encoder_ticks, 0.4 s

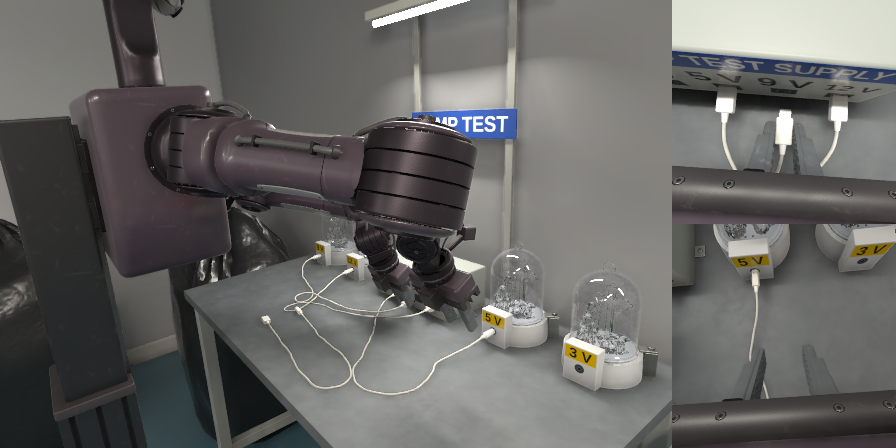R joints 78 78 -98 122 -51 -31 124, 469 -301 932, 48 0 -88, 0 -100 0, 37. L joints 59 7 -79 68 -59 -51 129, 577 -37 845, 46 0 -89, -1 -100 0, 17. Torso joints 781. Base. Camera -113 -792 1329, 53 81 -26, 82 -57 -7
2935,2936,938,3439,1470,1700,3456,37,2722,2131,1144,2819,1381,1468,3515,17,781,0,0,2048

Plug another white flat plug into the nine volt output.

2935,2936,938,3439,1470,1700,3456,37,2721,2134,1145,2823,1380,1468,3516,0,781,0,0,2048
